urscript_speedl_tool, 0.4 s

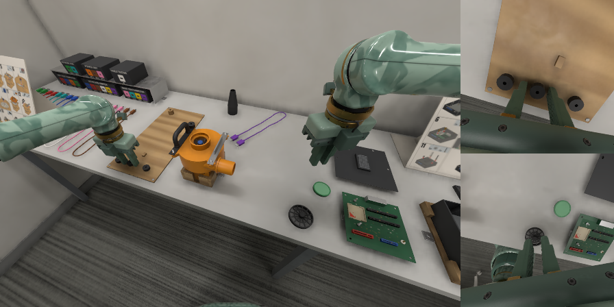R 210 310 262, 2 100 0, 99 -2 17, 14. L -353 468 384, -1 100 0, 98 1 -21, 33. Base. Head 0 48. Camera 1291, 0 74 67, 100 0 0

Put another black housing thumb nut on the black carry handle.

speedl(in_tool([0.000, 0.000, 0.000, 0.00, 0.00, 0.00]), a=5) # right
rq_move(223) # right
speedl(in_tool([-0.002, 0.005, -0.031, 0.00, 0.00, 0.00]), a=5) # left
rq_move(224) # left
set_base([0.000, 0.000, 0.000])
set_head([0.00, 0.00])
